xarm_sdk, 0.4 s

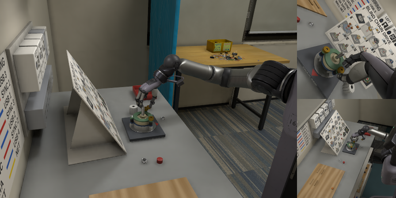R 367 -479 83, 11 -2 -99, 98 -13 11, 27, tips 13 20 104, 20 59 105, 5 59 105, -8 34 55. Base. Camera 872 263 546, -51 -74 -43, -83 56 4
arm.set_servo_cartesian([367.4, -478.8, 83.1, 173.4, 0.1, 82.4])
arm.set_gripper_position(281)
arm.move_thumb(12.6, 19.7, 104.4)
arm.move_index(19.7, 58.7, 105.4)
arm.move_middle(5.0, 59.2, 105.0)
arm.move_ring(-8.1, 33.9, 55.3)
base.move(0.0, 0.0, 0.0)

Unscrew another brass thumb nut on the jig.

arm.set_servo_cartesian([368.7, -477.5, 80.0, 173.0, 0.2, 30.0])
arm.set_gripper_position(276)
arm.move_thumb(13.0, 19.8, 104.0)
arm.move_index(20.2, 58.5, 105.0)
arm.move_middle(5.0, 59.4, 105.0)
arm.move_ring(-8.1, 33.9, 55.5)
